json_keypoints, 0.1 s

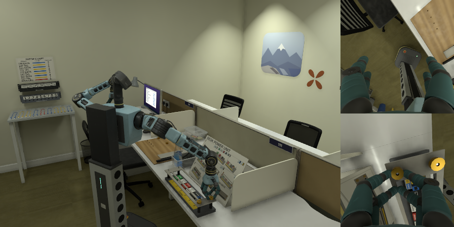R 10 -700 838, -1 0 -100, -72 69 0, 18, tips 19 -17 131, 19 18 131, -19 7 127, -19 -5 127. L 309 322 1127, 0 1 -100, 34 -94 0, 112, tips 19 66 131, 19 -66 131, -19 -66 131, -19 66 131. Base. Camera -1107 -1225 1672, 79 55 -28, 57 -82 -2
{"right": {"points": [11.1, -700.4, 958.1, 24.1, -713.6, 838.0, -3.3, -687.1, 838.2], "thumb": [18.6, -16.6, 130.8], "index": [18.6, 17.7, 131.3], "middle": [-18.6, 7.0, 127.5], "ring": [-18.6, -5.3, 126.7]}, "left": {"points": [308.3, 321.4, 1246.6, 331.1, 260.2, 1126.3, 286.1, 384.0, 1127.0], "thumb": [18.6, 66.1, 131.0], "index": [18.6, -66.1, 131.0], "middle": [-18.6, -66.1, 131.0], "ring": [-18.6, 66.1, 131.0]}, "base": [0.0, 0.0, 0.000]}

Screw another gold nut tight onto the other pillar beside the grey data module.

{"right": {"points": [11.2, -700.3, 957.8, 24.4, -712.6, 837.7, -3.5, -687.9, 837.9], "thumb": [18.6, -18.1, 130.8], "index": [18.6, 18.3, 131.3], "middle": [-18.6, 8.6, 127.5], "ring": [-18.6, -5.8, 126.8]}, "left": {"points": [308.6, 320.9, 1246.7, 331.3, 259.7, 1126.4, 286.3, 383.5, 1127.1]}, "base": [0.1, 0.1, 0.000]}
